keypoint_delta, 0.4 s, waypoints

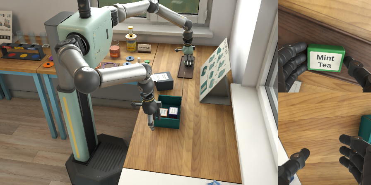R 44 957 1027, 16 99 -2, 18 -1 98, 54, tips 0 -36 145, 23 34 147, 0 35 147, -23 35 147. L 338 1084 1828, 6 100 -1, -6 1 100, 68, tips 0 44 145, 23 -40 147, 0 -42 147, -23 -41 147. Base. Camera 1913, -2 60 80, 100 3 0

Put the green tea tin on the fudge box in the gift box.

R500500500500500505499500496t500500500i500500500m500500500r500500501 L500500500501499479499500521t500489499i500508499m500508499r500508499 B500500500
